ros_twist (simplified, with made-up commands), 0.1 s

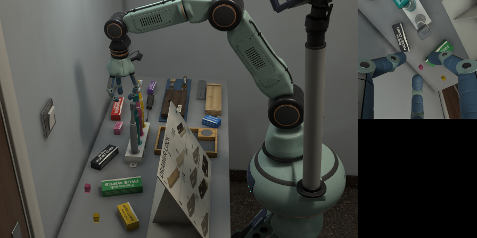R 531 -61 296, 1 -2 -100, -41 91 -2, 38, tips 0 -27 146, 23 14 147, -23 14 146. Base. Camera 224 1356 1099, 7 -84 -53, -100 -8 0

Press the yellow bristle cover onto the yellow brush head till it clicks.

twist: {linear: {x: 0.037, y: 0.247, z: -0.155}, angular: {x: 0.01, y: 0.05, z: -0.42}}
gripper: {position: 0.038}
thumb: {thumb_x: 0.000, thumb_y: 0.000, thumb_z: 0.000}
index: {index_x: 0.000, index_y: 0.000, index_z: 0.000}
middle: {middle_x: 0.000, middle_y: 0.000, middle_z: 0.000}
cmd_vel: {linear: {x: 0.000, y: 0.000}, angular: {z: 0.00}}
